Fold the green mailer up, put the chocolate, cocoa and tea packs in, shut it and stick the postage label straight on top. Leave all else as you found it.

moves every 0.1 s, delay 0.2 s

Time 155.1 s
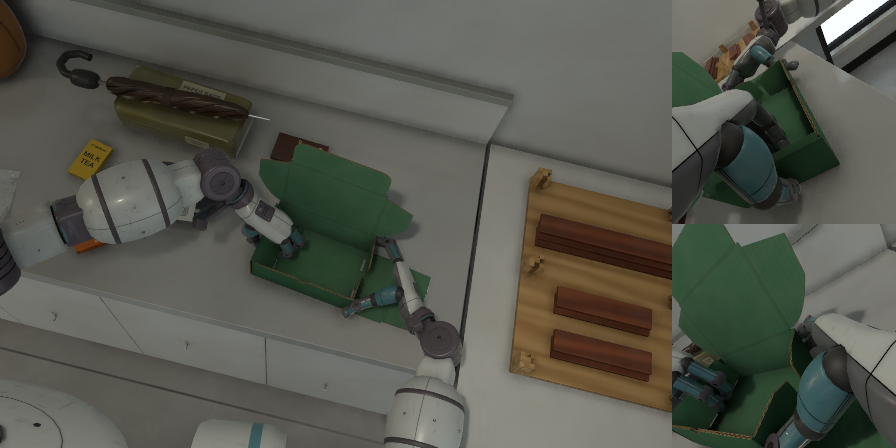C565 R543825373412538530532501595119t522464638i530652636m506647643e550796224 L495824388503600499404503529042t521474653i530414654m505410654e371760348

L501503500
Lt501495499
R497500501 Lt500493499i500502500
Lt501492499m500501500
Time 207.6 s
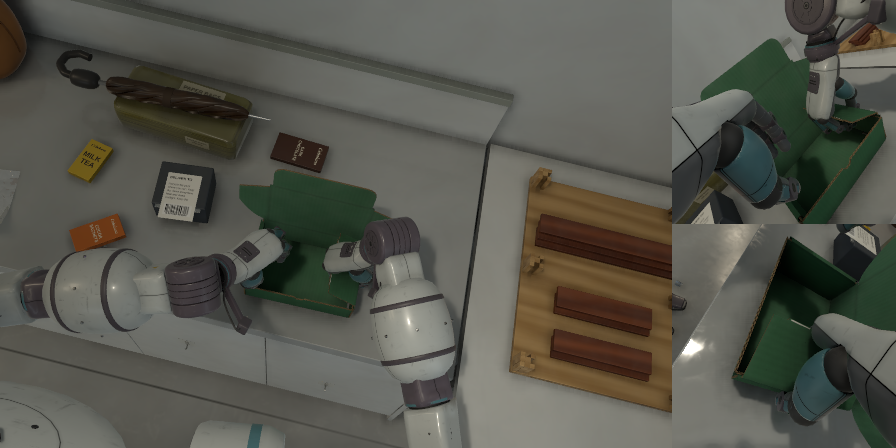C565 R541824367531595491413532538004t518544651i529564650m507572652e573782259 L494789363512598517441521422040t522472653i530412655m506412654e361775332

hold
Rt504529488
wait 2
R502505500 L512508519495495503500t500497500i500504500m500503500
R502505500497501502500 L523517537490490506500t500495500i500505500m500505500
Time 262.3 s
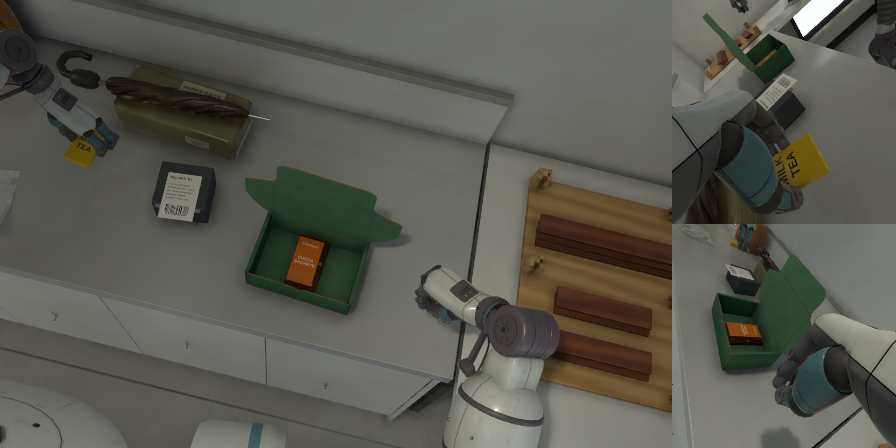C565 R574784343492599511445486583000t520550652i530564655m506564654e567786224 L397801434502600505407500537052t521484653i530412654m506412655e326727346

L544500464e493504493
L544499464500498499500e496504495
L543501464500497499500e498505497
L543501465e500505498
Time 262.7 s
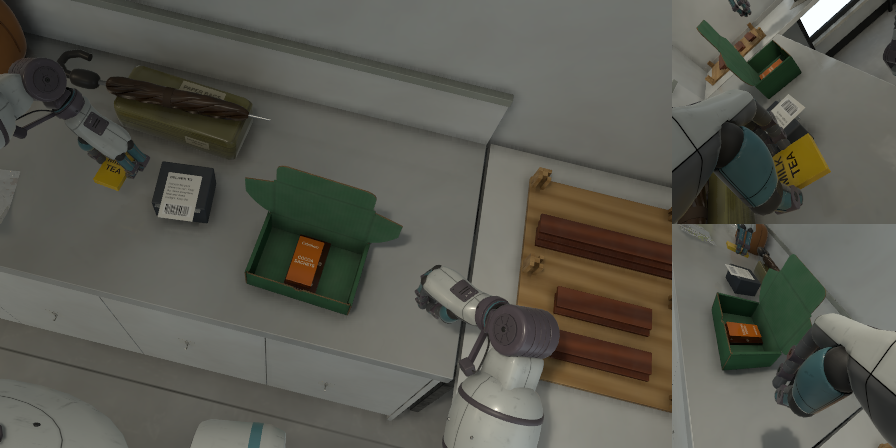C565 R574784343492599511445486583000t520550652i530564655m506564654e567785224 L416801419503600506406500534052t521484653i530412654m506412655e323728343

L543501465501498498500e503505500
L544500465501498498500e506505502
L545500466500498499500e510505504
L547500470500498499500e516506508
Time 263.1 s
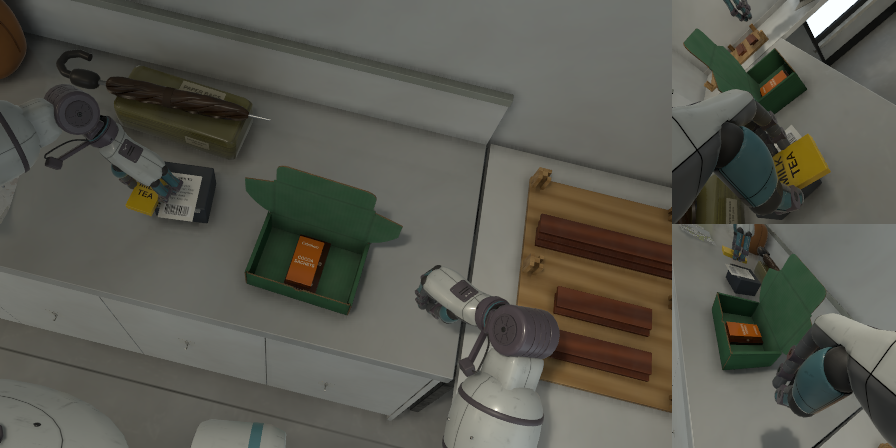C565 R574784343492599511445486583000t520550652i530564655m506564654e567785224 L434801405503600508405501530052t521484653i530412654m506412655e324729344

L549500474e522506512
L551502479e529506514
L553501483e534506516
L554499487e538506516
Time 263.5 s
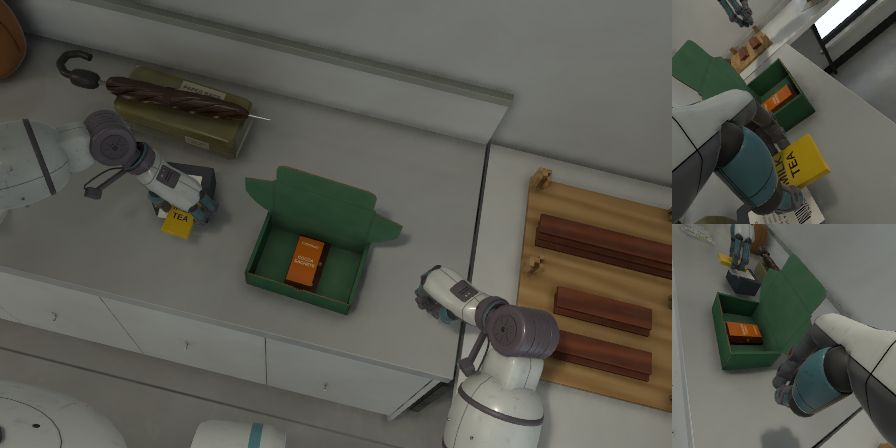C565 R574785343492599511445486583000t520550652i530564655m506564654e567785224 L455801394503600508404501528052t521484653i530412654m506412655e333732349

L553502486e539508515
L553500487e541506514
L553500487e542505513
L554500486e544504511
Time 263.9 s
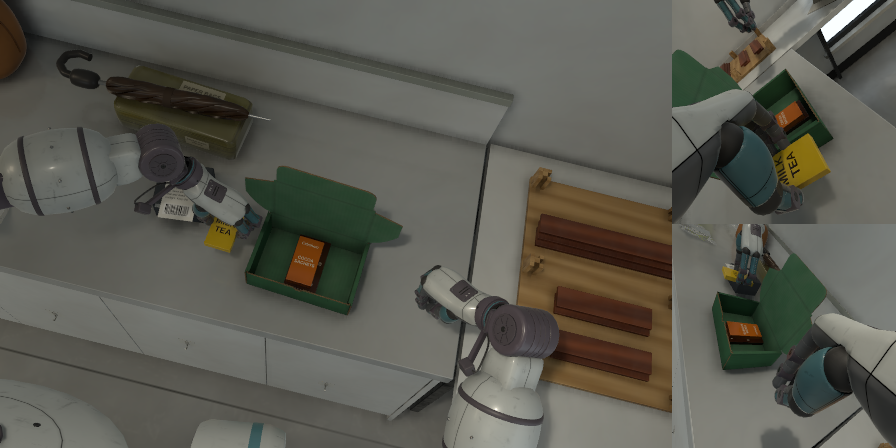C565 R574785343492599511445486583000t520550652i530564655m506564654e567785224 L478801388503600508404501528052t521484653i530412654m506412655e350734356

L554501486e545504510
L554500487e546504508
L550501487e543504506
L531500492
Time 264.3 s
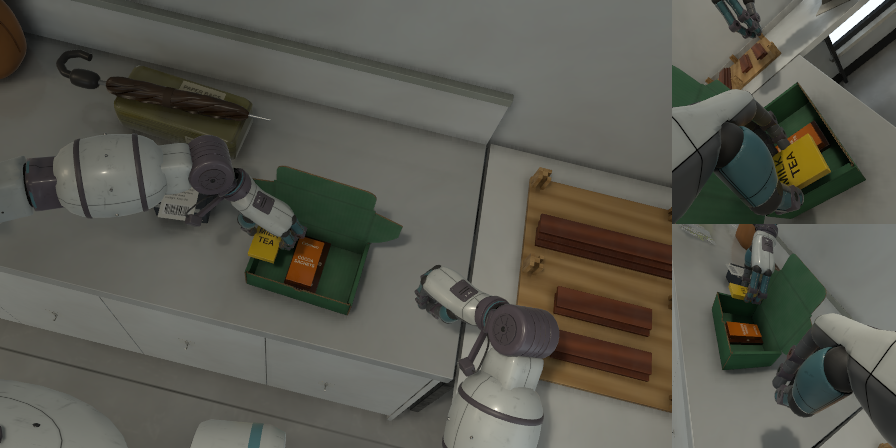C565 R574784343492599511445486583000t520550652i530564655m506564654e567785224 L501802384504600508404501528052t521484653i530412654m506412655e370736361

L510500497i500513497m500507497
hold
hold
hold
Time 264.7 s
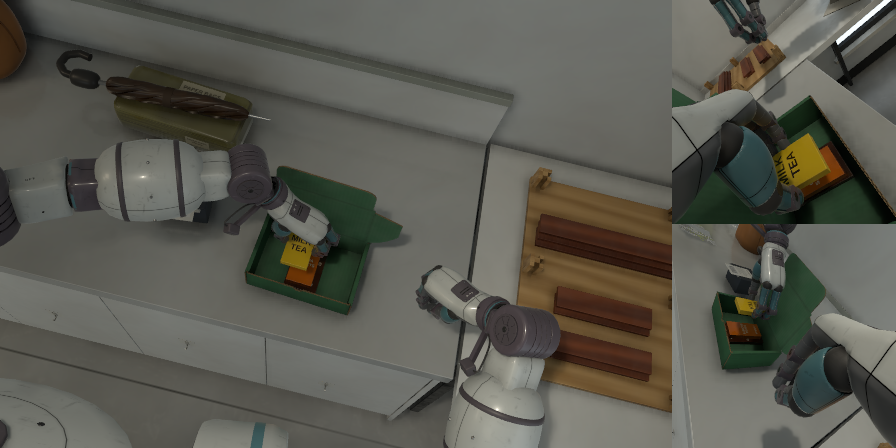C565 R574785343492599511445486583000t520550652i530564655m506564654e567785224 L512802381503600508404501528052t521484653i530412654m506412654e377736362

L501500500
hold
L501500500
hold
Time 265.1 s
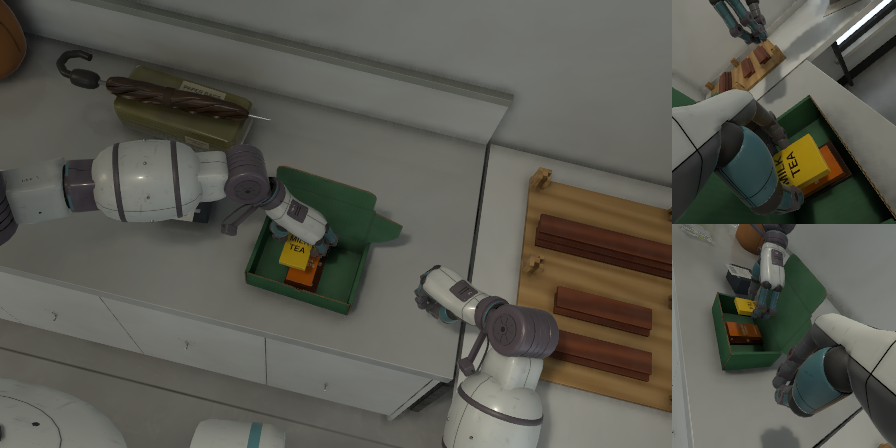C565 R574785343492599511445486583000t520550652i530564655m506564654e567785224 L512802381504600508404502528052t521484653i530412654m506412654e377736362

hold
hold
hold
L508513498
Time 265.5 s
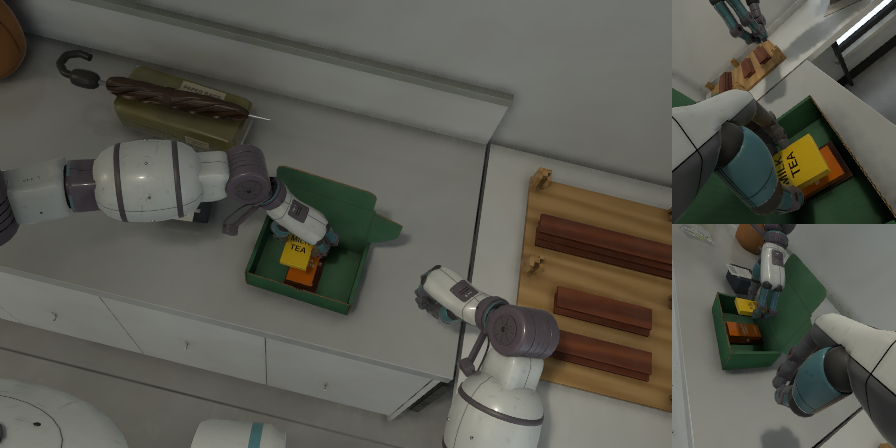C565 R574785343492599511445486583000t520550652i530564655m506564654e567785224 L512802381504600508404502528052t521484653i530412654m506412654e377736362

L514526496
L512534496
L505531499500500499500
L500527499
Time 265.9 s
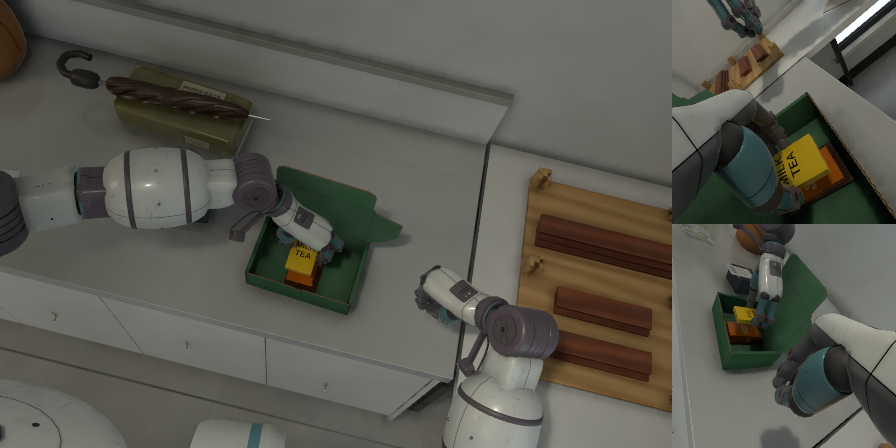C565 R574785343492599511445486583000t520550652i530564655m506564654e567786224 L516811380504600508404501528052t521484653i530412654m506412654e382741361

L499521500t502482498i499510498m500505499e502508495
L499510500t501494500i500503500m500502500
L500503501t500501500i500499500m500499500
hold
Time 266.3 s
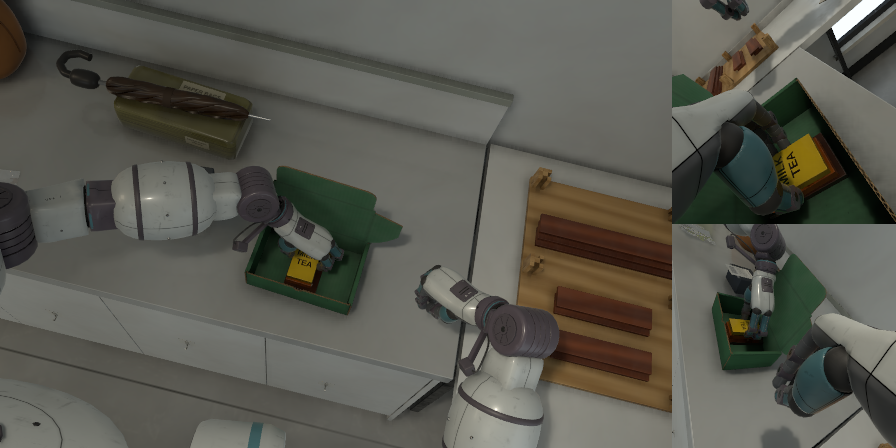C565 R574784343492599511445486583000t520550652i530564655m506564654e567785224 L516819380505600508404502528053t522484653i530412655m506411654e383745358

hold
Lt499500500i500499500m500499500
Lt500502500i500497500m500497500
Lt500505500i500491500m500490500
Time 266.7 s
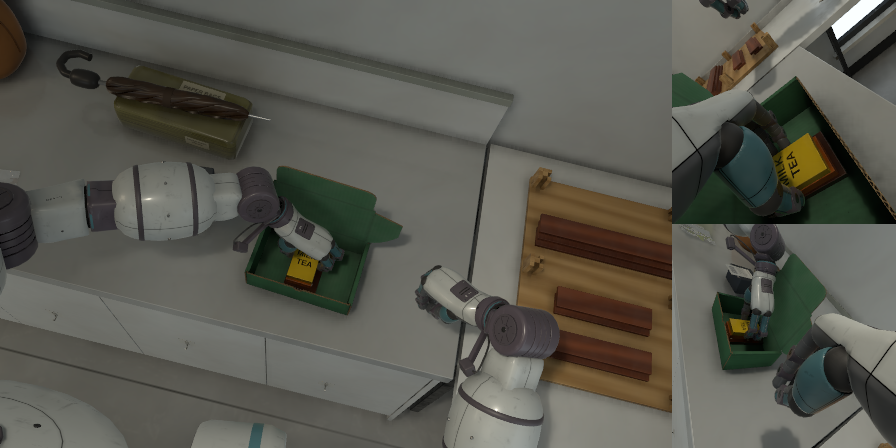C565 R574785343492599511445486583000t520550652i530564655m506564654e567785224 L516820380505600508404502528057t521487653i530410655m506410654e383745358

Lt500507500i500486500m500487500
Lt500504500
Lt500500499i499494500
Lt500497500m500498500
Lt500497500
